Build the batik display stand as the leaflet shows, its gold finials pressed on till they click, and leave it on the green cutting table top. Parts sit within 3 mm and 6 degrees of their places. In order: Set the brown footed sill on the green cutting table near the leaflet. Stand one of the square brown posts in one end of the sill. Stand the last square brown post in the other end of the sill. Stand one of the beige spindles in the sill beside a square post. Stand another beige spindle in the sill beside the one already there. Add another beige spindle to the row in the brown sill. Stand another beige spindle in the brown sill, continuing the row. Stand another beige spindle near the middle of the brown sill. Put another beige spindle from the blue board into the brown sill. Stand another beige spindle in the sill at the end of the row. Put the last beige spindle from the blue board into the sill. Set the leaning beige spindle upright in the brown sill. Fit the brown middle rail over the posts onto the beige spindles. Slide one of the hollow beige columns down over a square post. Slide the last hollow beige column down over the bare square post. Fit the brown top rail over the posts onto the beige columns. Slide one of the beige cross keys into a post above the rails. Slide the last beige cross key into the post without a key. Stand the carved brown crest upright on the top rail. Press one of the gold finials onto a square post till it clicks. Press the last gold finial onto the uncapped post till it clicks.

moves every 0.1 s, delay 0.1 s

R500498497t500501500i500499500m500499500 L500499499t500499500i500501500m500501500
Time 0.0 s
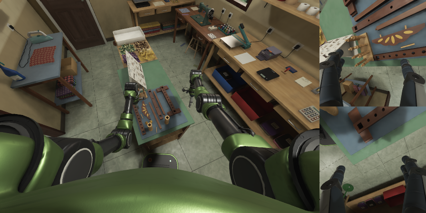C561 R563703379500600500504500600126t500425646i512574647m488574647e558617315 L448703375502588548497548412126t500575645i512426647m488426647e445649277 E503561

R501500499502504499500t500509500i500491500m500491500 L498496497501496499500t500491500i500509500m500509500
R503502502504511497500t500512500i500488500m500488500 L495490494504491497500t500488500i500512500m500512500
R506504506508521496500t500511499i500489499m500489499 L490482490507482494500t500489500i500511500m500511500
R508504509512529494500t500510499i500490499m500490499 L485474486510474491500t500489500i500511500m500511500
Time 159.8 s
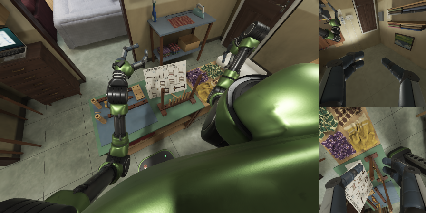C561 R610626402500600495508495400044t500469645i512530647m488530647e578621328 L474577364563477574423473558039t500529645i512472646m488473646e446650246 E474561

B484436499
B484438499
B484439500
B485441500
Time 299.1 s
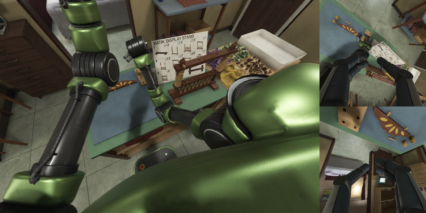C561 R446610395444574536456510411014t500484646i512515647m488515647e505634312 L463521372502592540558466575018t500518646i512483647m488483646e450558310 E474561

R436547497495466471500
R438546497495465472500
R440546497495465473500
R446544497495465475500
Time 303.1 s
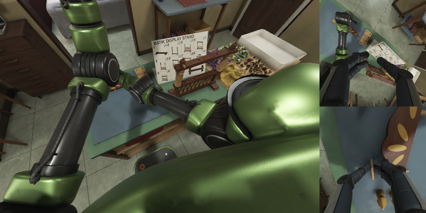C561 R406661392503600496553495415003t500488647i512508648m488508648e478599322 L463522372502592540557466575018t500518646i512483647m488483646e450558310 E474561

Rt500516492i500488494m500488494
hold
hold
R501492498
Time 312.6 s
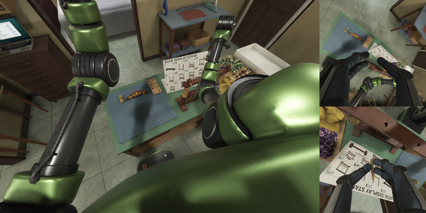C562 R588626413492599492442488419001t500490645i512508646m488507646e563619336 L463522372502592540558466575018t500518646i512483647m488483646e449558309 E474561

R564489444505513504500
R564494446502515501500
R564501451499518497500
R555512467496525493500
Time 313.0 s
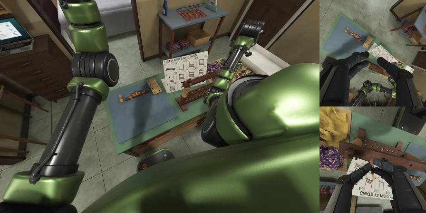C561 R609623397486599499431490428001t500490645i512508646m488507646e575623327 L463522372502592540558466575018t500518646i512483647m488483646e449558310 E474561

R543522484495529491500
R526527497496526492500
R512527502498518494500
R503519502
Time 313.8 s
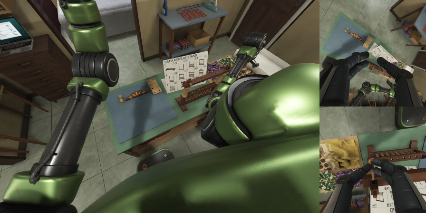C562 R627634390495600498409495458001t500490645i512508646m488507646e577626322 L463522372502592540558466575018t500518646i512483647m488483646e449558310 E474561

hold
hold
hold
R499498498
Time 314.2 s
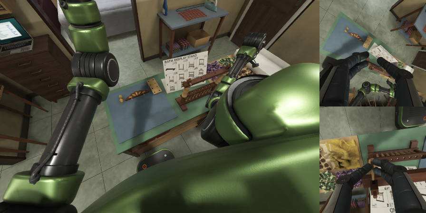C561 R627634390496600498409495458001t500490645i512508646m488507646e577627323 L463522372502592540558466575018t500518646i512483647m488483646e449558310 E474561

R498498498
hold
hold
hold
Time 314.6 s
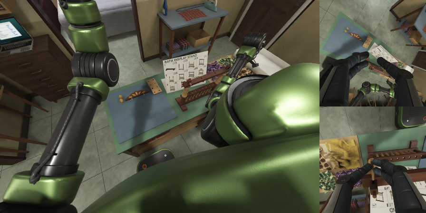C561 R626634390496600498409495458001t500490645i512508646m488507646e576627323 L463522372502592540558466575018t500518646i512483647m488483646e449558310 E474561

hold
R499499500
R499500502
R498500503
R498500504
R498500504
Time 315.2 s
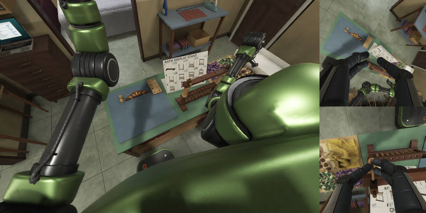C561 R626634391496600498409495458001t500490645i512508646m488507646e576626323 L463522372502592540558466575018t500518646i512483647m488483646e449558310 E474561

R497499504
R497499504
R497498504
R497499504
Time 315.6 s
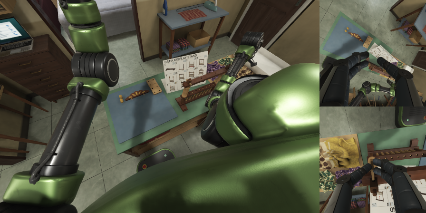C561 R625634392496600498409495458001t500490645i512508646m488507646e576626324 L463522372502592540558466575018t500518646i512483647m488483646e449558310 E474561

R497499504
R497499504501500501500
R497499503
R497499503
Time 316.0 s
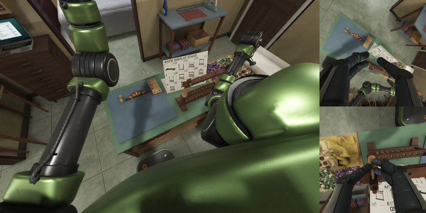C561 R625634394495600498409495458001t500490645i512508646m488507646e576625325 L463522372502592540558466575018t500518646i512483647m488483646e449558310 E474561

R497499503501500501500
R497499504
R498499504
hold
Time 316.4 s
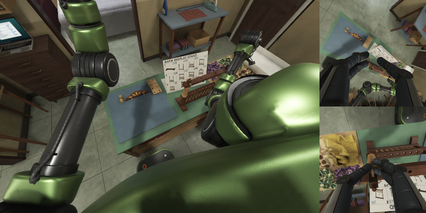C561 R624634396494600499409494458001t500490645i512508646m488507646e576624325 L463522372502592540558466575018t500518646i512483647m488483646e449558310 E474561

hold
R499498499
hold
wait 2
Rt500510496i500491497m500489495
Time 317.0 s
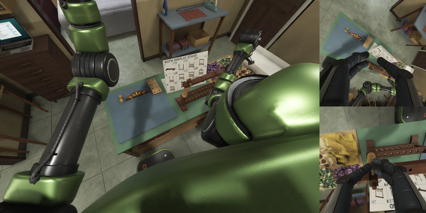C561 R623634397494600499409494458001t500490645i512508646m488507646e576624326 L463522372502592540558466575018t500518646i512483647m488483646e449558310 E474561

Rt500503499i500497499m500496499
Rt500499500i500501500m500501500
Rt500498500i500502500m500502500
Rt500497500i500503500m500503500
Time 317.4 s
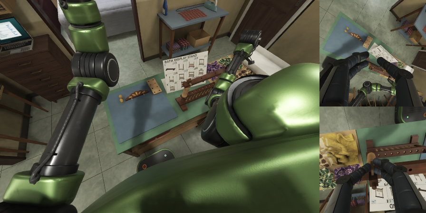C561 R623634397494600499409494458004t500488646i512509647m488509647e576624326 L463522372502592540558466575018t500518646i512483647m488483646e449558310 E474561

Rt500496500i500504500m500504500
Rt500495500i500506500m500507500
hold
Ri500504500
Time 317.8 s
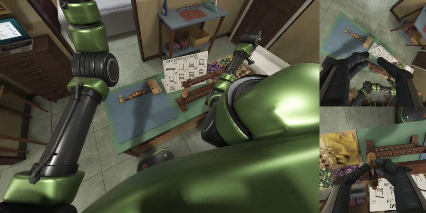C561 R623634397494600499409494458014t500483646i512514647m488514647e576624326 L463522372502592540558466575018t500518646i512483647m488483646e449558310 E474561

hold
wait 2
R500499497
R503499489
R508499480
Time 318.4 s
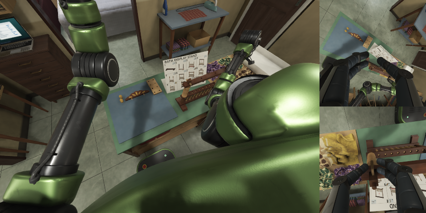C561 R624634397494600499409494458018t500482646i512517647m488517647e576624326 L463522372502592540558466575018t500518646i512483647m488483646e449558310 E474561

R512499474
R514500475
R516501483
R517503493
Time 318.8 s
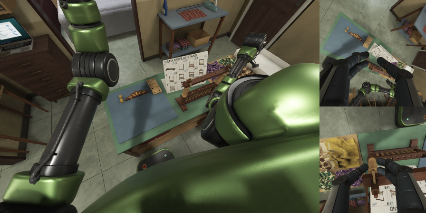C561 R627635390494600499409494458018t500482646i512517647m488517647e577626322 L463522372502592540558466575018t500518646i512483647m488483646e449558310 E474561

R513502499
hold
R502499500
hold
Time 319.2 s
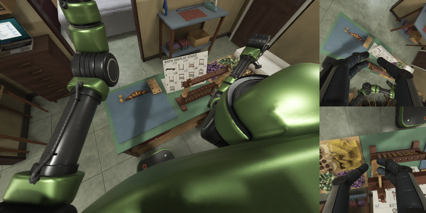C561 R631636389494600499409494458018t500482646i512517647m488517647e579626322 L463522372502592540558466575018t500518646i512483647m488483646e449558310 E474561

hold
hold
hold
R499501500
R499503503
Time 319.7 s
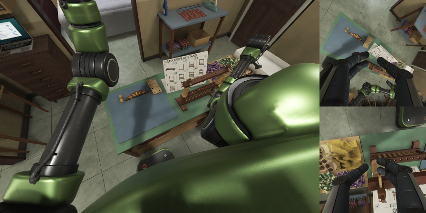C561 R632636389494600499409494458018t500482646i512517647m488517647e579626322 L463522372502592540558466575018t500518646i512483647m488483646e449558310 E474561

R498503505
R497500507
R496498507
R495497508
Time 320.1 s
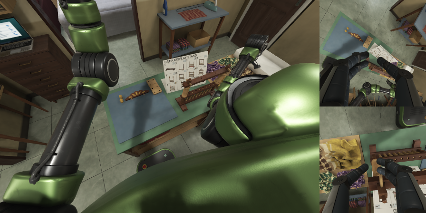C561 R631637391494600499409494458018t500482646i512517647m488517647e579625322 L463522372502592540558466575018t500518646i512483647m488483646e449558310 E474561

R495497507
R496497506
R497497505
R497497504
